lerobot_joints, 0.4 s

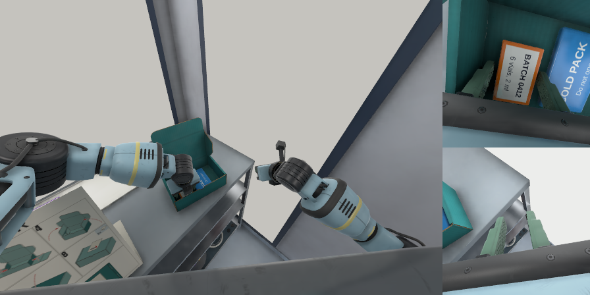R joints 31 36 -36 122 17 -79 41, 484 -204 120, 70 8 -71, 12 -99 0, 32. L joints 94 19 -119 91 69 -64 110, 476 115 17, 23 12 -96, 47 -88 0, 66. Torso joints 518. Base. Head -5 42. Camera 94 -7 599, 74 -6 -67, -9 -100 0
{"right_j1.pos": 31.3, "right_j2.pos": 36.4, "right_j3.pos": -36.4, "right_j4.pos": 121.8, "right_j5.pos": 17.1, "right_j6.pos": -79.2, "right_j7.pos": 41.0, "right_grip.pos": 29, "left_j1.pos": 93.8, "left_j2.pos": 18.9, "left_j3.pos": -119.2, "left_j4.pos": 90.7, "left_j5.pos": 69.0, "left_j6.pos": -64.0, "left_j7.pos": 109.9, "left_grip.pos": 60, "t1.pos": 517.6, "forward.pos": 0.0, "left.pos": 0.0, "turn_left.pos": 0.0, "pan.pos": -4.9, "tilt.pos": 42.0}

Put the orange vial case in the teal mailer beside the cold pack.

{"right_j1.pos": 31.4, "right_j2.pos": 36.4, "right_j3.pos": -36.4, "right_j4.pos": 121.9, "right_j5.pos": 17.1, "right_j6.pos": -79.2, "right_j7.pos": 41.1, "right_grip.pos": 29, "left_j1.pos": 97.4, "left_j2.pos": 20.8, "left_j3.pos": -116.9, "left_j4.pos": 94.7, "left_j5.pos": 71.5, "left_j6.pos": -67.4, "left_j7.pos": 109.4, "left_grip.pos": 60, "t1.pos": 517.6, "forward.pos": 0.1, "left.pos": 0.0, "turn_left.pos": 0.0, "pan.pos": -4.9, "tilt.pos": 42.0}
